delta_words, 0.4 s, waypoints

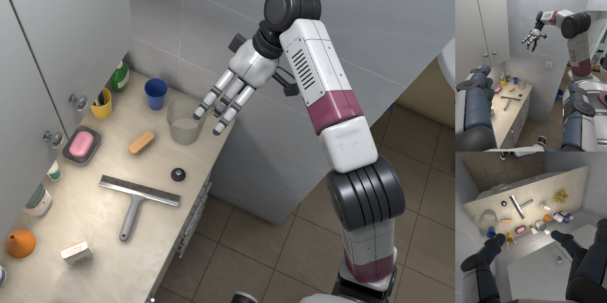R 113 818 466, -32 92 -24, -49 -38 -79, 79, tips 0 -54 145, 23 102 129, 0 42 147, -23 102 129. L 65 773 -100, 9 7 99, 100 0 -9, 126, tips 0 76 145, 23 -74 147, 0 -74 147, -23 -74 147. Camera 1423, 12 91 39, 99 -13 0

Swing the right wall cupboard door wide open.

R left 45 down 16 away 5 tipnear 8 cw 9 tipleft 13 close 20t500514500i500500500m500493500r500500500 L right 1
